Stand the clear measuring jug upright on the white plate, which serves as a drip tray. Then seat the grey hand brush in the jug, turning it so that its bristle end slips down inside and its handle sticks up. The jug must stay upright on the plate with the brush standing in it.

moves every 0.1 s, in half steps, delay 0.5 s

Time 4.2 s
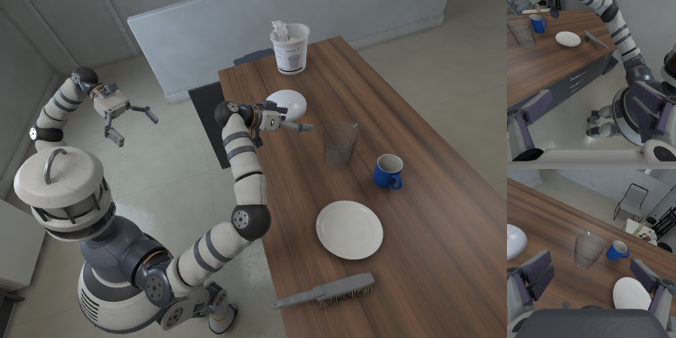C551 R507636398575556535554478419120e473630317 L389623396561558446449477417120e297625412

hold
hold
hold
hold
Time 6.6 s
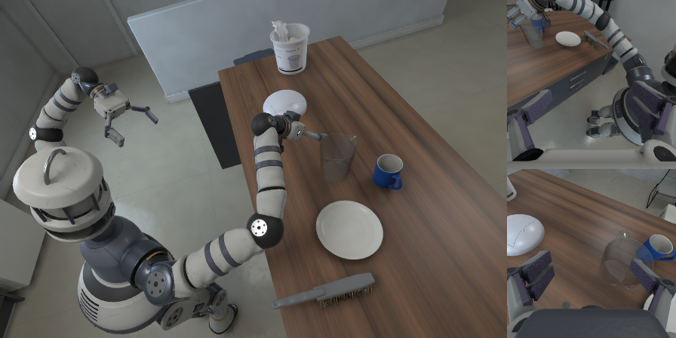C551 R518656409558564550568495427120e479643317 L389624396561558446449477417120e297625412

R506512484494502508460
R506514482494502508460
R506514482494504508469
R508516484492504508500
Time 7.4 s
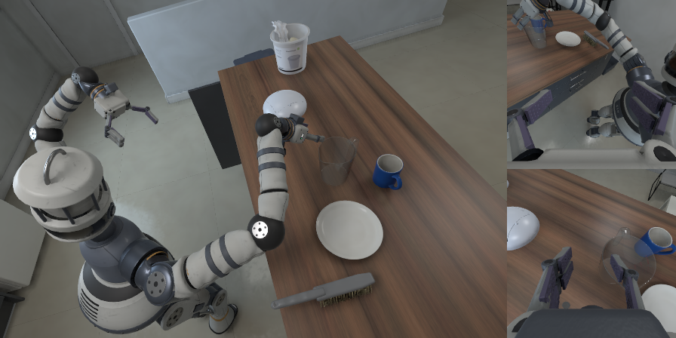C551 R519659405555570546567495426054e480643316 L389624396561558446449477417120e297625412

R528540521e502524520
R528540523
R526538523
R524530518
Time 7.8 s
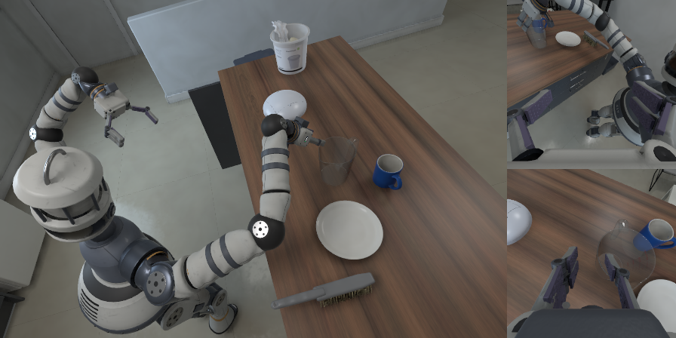C551 R521664403552574542566495425046e480644316 L389624396561558446449477417120e297625412

R516524512
R512516508
hold
R502502502
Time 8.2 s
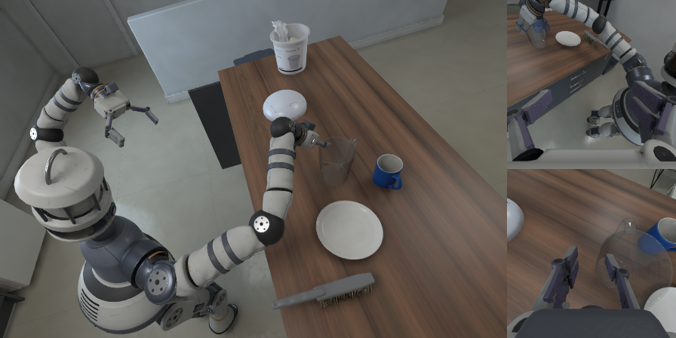C551 R527672407552575541566495425046e480647321 L389624396561558446449477417120e297625412

hold
hold
R504506490500502500494
R508510480500506500460
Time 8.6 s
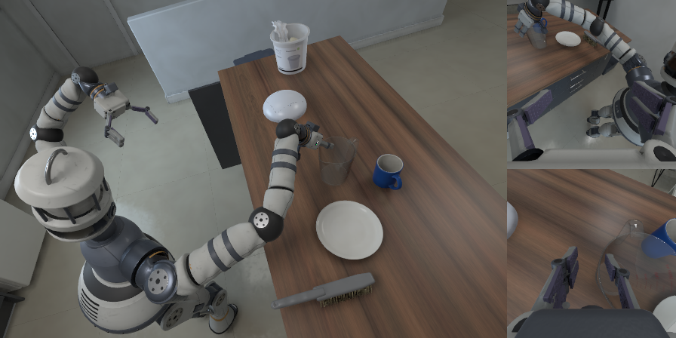C551 R530676410553574541566495425046e479649324 L389624396561558446449477417120e297625412

R508508482500506500460
R504502492500504500460
hold
R500500500500500500469
hold
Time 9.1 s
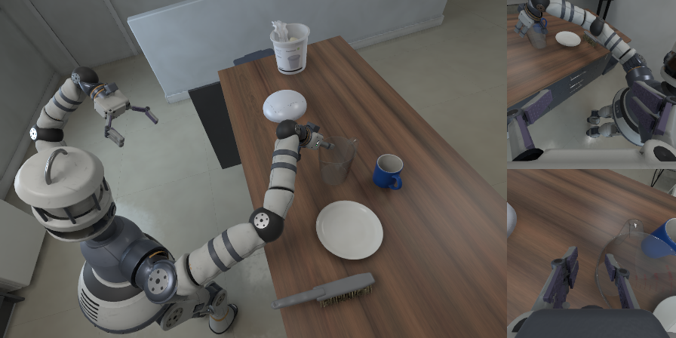C551 R530676409553574541565495424046e479650323 L389624396561558446449477417120e297625412

hold
hold
hold
hold
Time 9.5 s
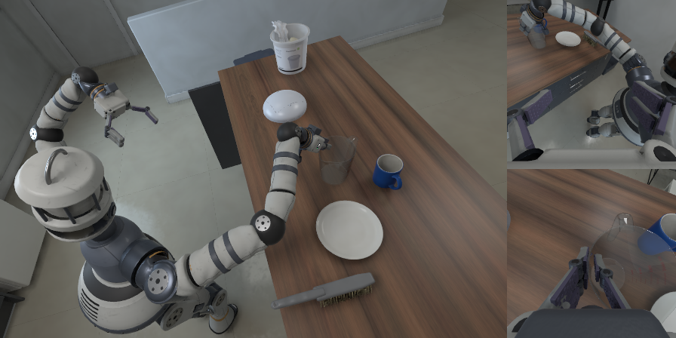C551 R531677407554574539563495423006e480650322 L389624396561558446449477417120e297625412

hold
R500492498
R500480496
R500462486500502500500
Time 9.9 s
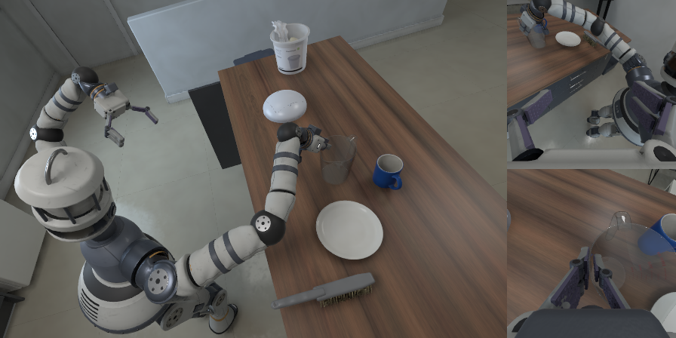C551 R531677407554574540564495423006e480650321 L389624396561558446449477417120e297625412

R501450472500504500500
R503442444500510500500
R506444418500514500500
R508456396498516500500
R508468386498518500500
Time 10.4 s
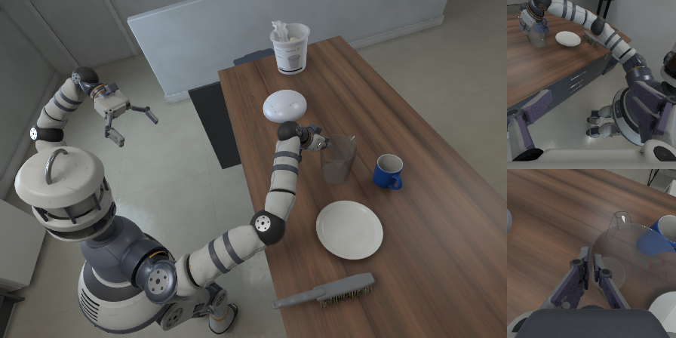C551 R531675406554574540563495423006e480650321 L389624396561558446449477417120e297625412

R510482380498520500500
R508492380498520502500
R508506382498520502500e506526416
R508514390498518502500e503530426
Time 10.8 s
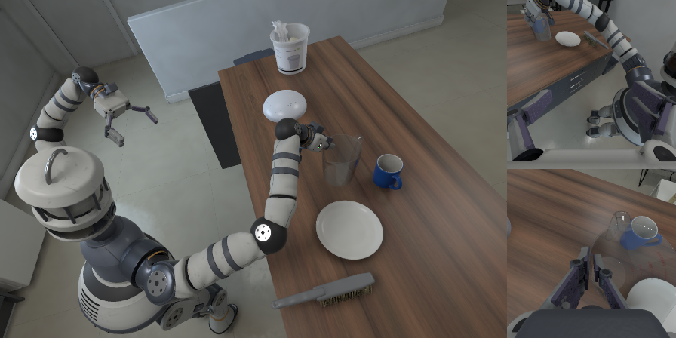C551 R532664394557574537558496419006e481645314 L389624396561558446449477417120e297625412

R508524406498516500500
R505530428498512502500
R503526458498508500500
R502522478
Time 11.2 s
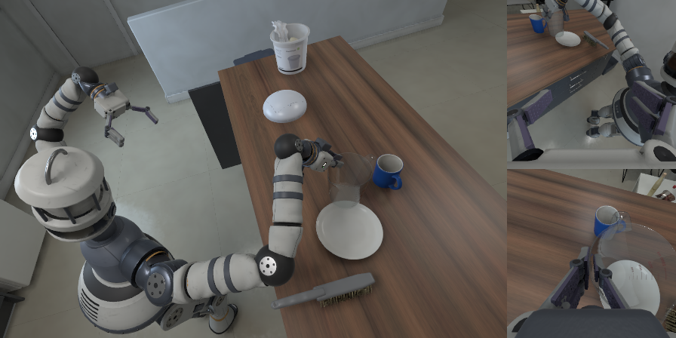C551 R534661368561574528546496411006e484647293 L389624396561558446449477417120e297625412

R500514492
hold
hold
hold
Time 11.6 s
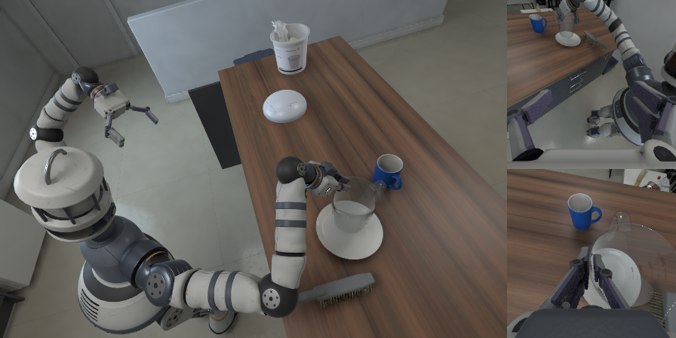C551 R535665354563574523539496408006e484652283 L389624396561558446449477417120e297625412

R500502500
R500508500
R498516498
R498522498
R498526498
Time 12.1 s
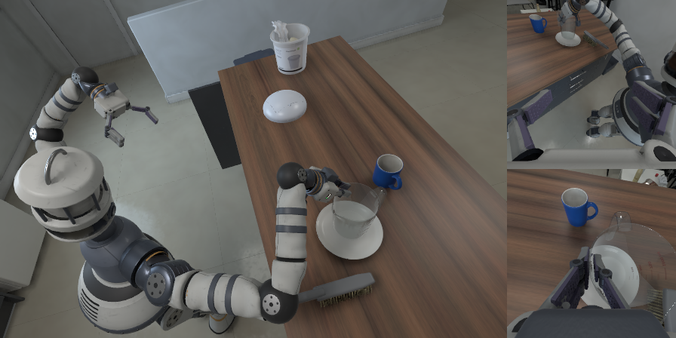C551 R535668353563574522538495408006e483653281 L389624396561558446449477417120e297625412

R498526496
R496522496
R496516498
R498510500
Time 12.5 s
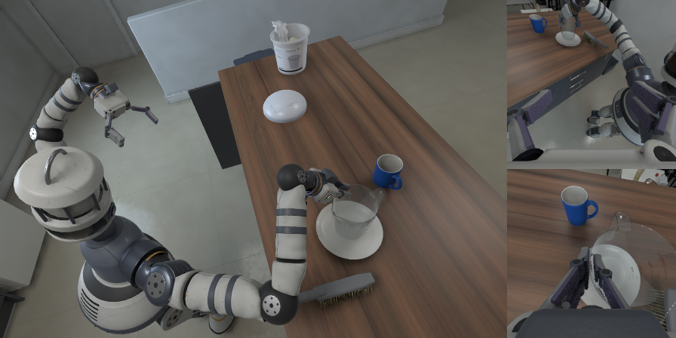C551 R535670353564574522538495408006e483654280 L389624396561558446449477417120e297625412

R500506500
hold
hold
R500502498500500500540
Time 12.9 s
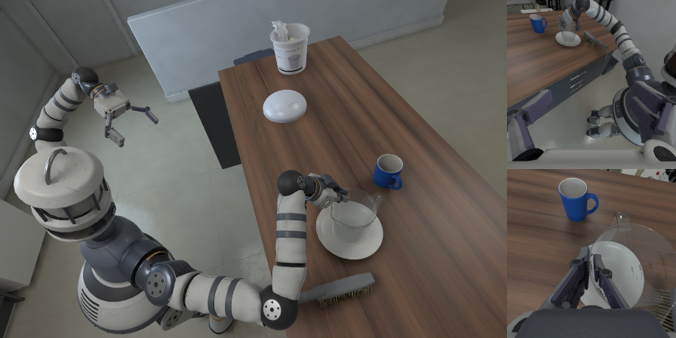C551 R534674352564574522538495408006e483656278 L389624396561558446449477417120e297625412

hold
R500502500
hold
hold
hold
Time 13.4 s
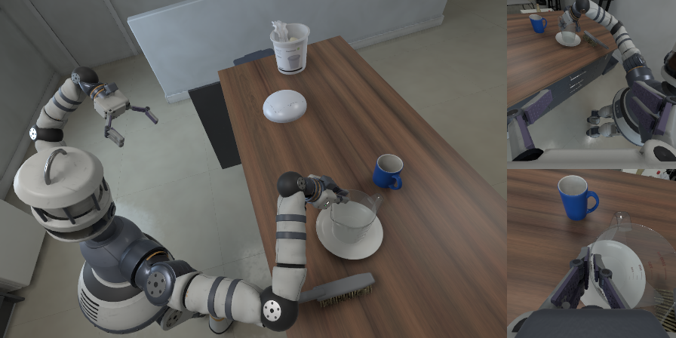C551 R534676352564574522538495408006e483656278 L389624396561558446449477417120e297625412

hold
hold
R500498500
R494494498
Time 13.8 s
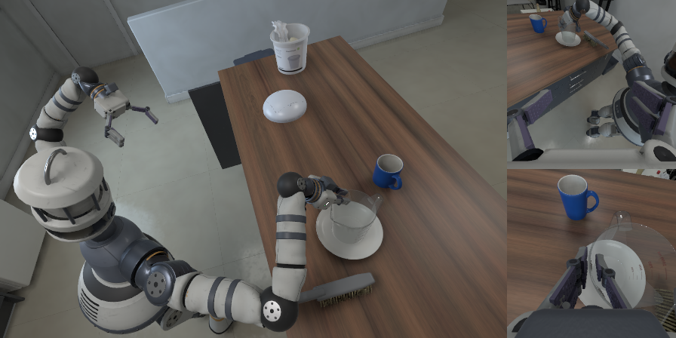C551 R534676352564574522538495408024e483656277 L389624396561558446449477417120e297625412

R486484496
R474470489
R464454487
R458440485
R458430487498500502532
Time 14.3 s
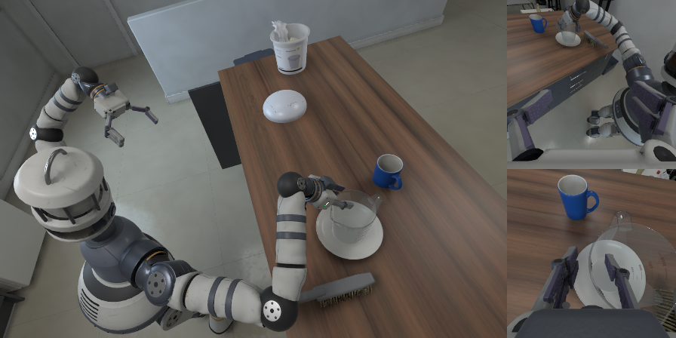C551 R534676352564574522538495408046e483656277 L389624396561558446449477417120e297625412

R464424489
R472424491500502502539
R484438494500502500500
R492458498
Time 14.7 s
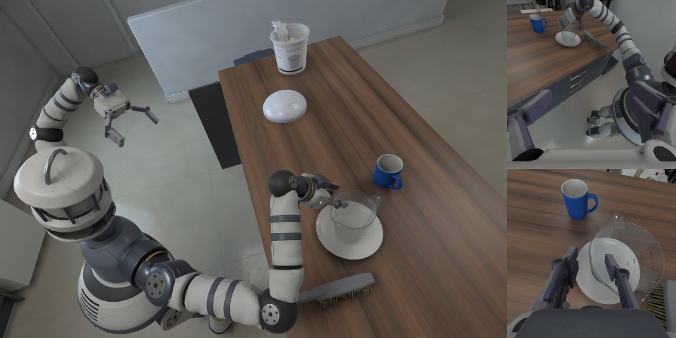C551 R528669350564574522538495408046e482655276 L389624396561558446449477417120e297625412

R498478500
hold
hold
hold
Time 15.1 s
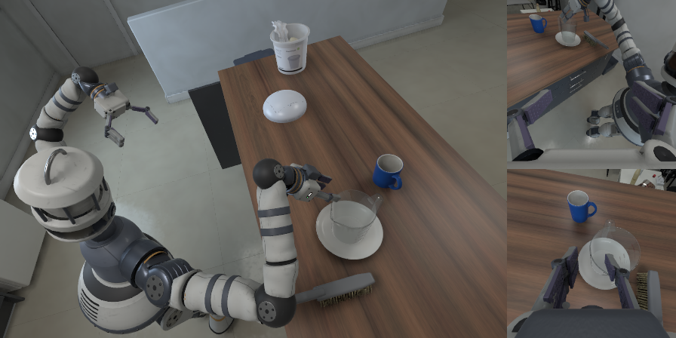C551 R522654348563574522538496407047e482650279 L389624396561558446449477417120e297625412

hold
hold
R500502500
R500506500506502504500
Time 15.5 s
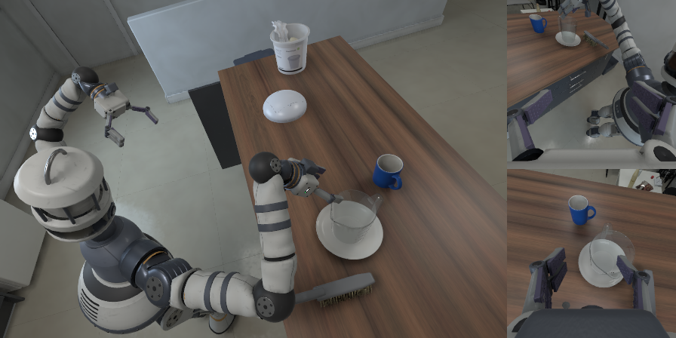C551 R521650348563574522537495407085e482647281 L389624396561558446449477417120e297625412

R502514498514506510500e502516492
R502524498522510516500e504528488 Le502504504
R502532494532516523500e502536482
R504530490541522529500e495536464
R504536480547530537500e491542458
R507528472553536541500e485540450
R509520462555544543500e481534442
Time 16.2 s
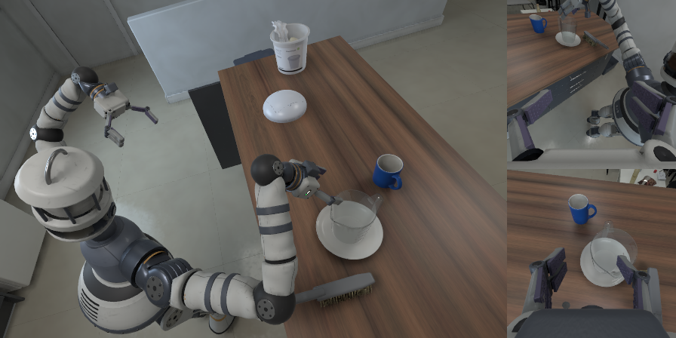C551 R521652348561576524535502406085e482648280 L389624396561558446449477417120e297625412

R509504452559550541500
R513490436557550535500e462516423
R524476410542542513500
R532470385514526478500e424478396
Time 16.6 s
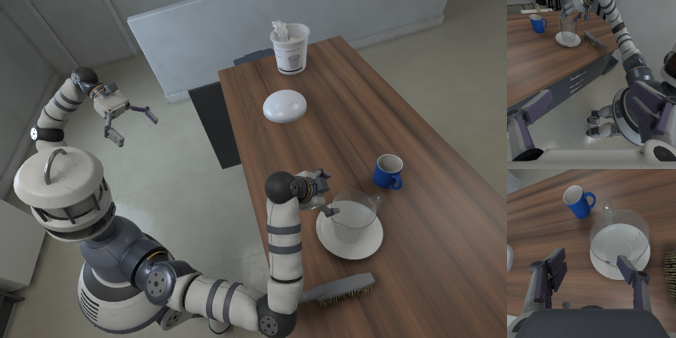C551 R522659345550578537515534407085e482656274 L389624396561558446449477417120e297625413

R533468371483510450500e402456390
R525450368457498431500e386428396
R506426376445494427500e384422418
R496440404443492439500e397432444
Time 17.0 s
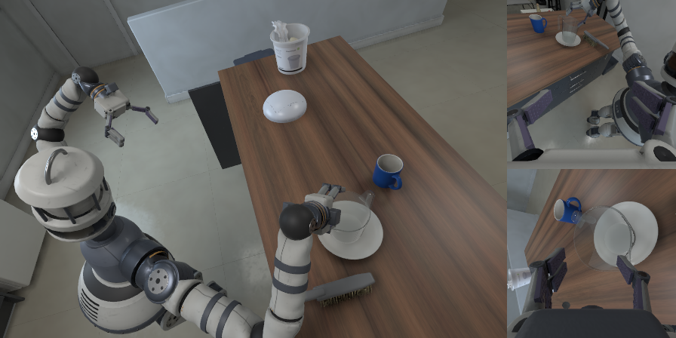C551 R525658332547571552473568432085e474662257 L389623396562558446449477417120e297625412

R489444428441490447500e403434462
R481440446443488455500e410434476
R475448463447490461500e422440490
R476456478455492469500e434448497
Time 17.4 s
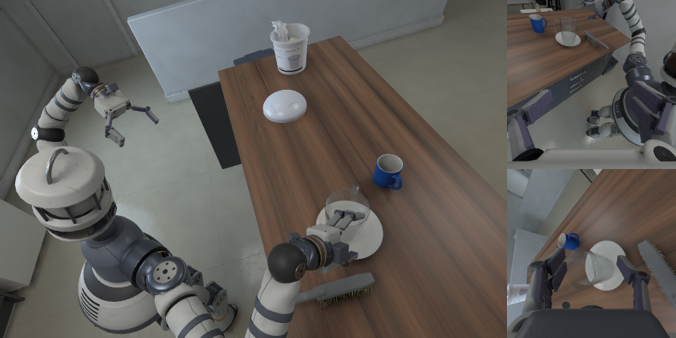C551 R530651310570559540492563422085e460655242 L389623396561558446449477417120e298626413

R482468488462492477500e448460503
R488478494474494485500e464472503
R492488498486496492500e482486502
Re492494500
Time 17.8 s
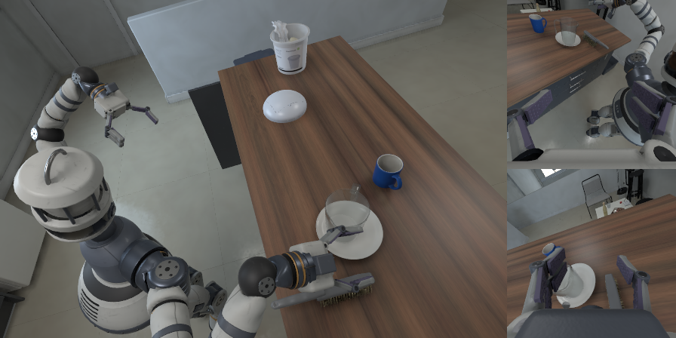C551 R527640297586544525514527405085e441642233 L389624396561558446449477417120e297625413

hold
hold
hold
R492512498498500506500e508512496
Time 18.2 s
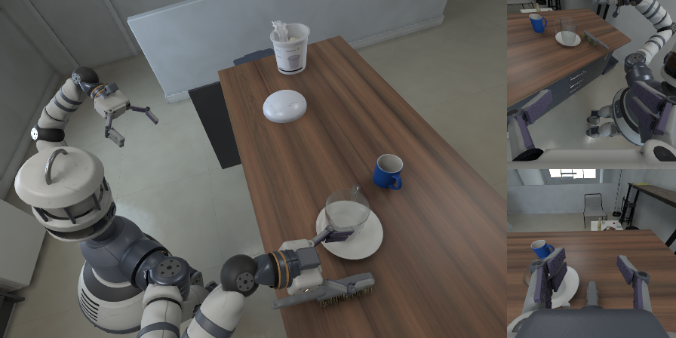C551 R524634294591537520521501402085e430633234 L389624396561558446449477417120e298626413

R484528496498500514500e516526492
R470554493495500528500e526540489
R458578489491500538500e534548489
R446594489489500546500e538550493
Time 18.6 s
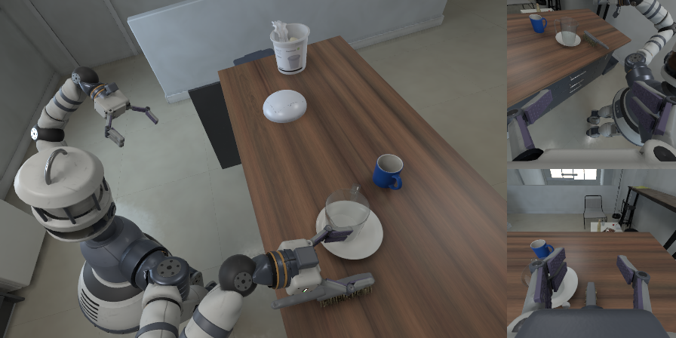C551 R523634294591536520521500402085e429632234 L389624396561558446449477417120e297626413

R444598489489500550500e536544499
R442600489487502554500e530530503
R442600489487502554500
R442596487487500552500
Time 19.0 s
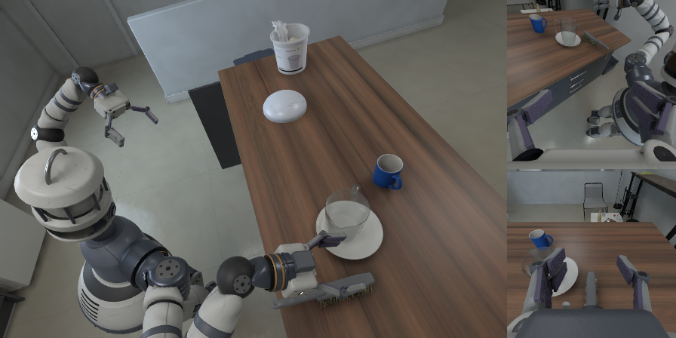C551 R519641293586547519521500402085e431637232 L389624396561558446449477417120e297626413

R446588487489500548500
R460568489491502538500
R474546493495502526500
R486522498498500514500
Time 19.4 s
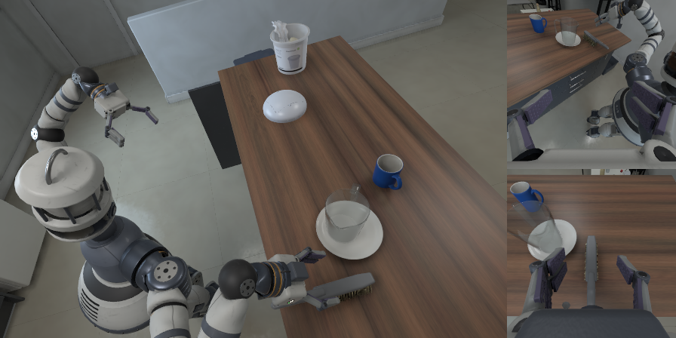C551 R508660291566573515521500402085e437646231 L389624396561558446449477417120e297626413

hold
hold
hold
R492508498500500500494
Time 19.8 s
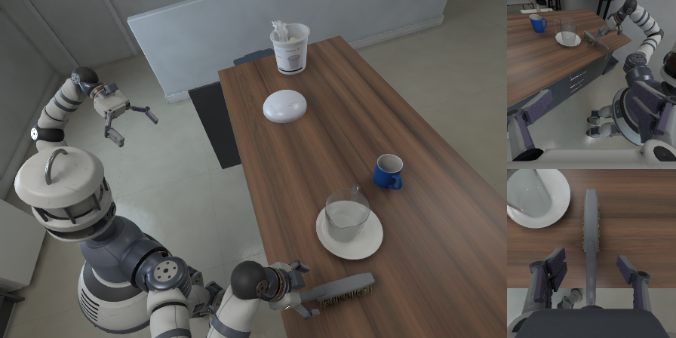C551 R498677289542590509521500402085e439647231 L389624396561558446449477417120e297626413

R482518496500500500470
R474532495e482520488
R474542497e486532486
R486548500e496540490
R500550500e502532496
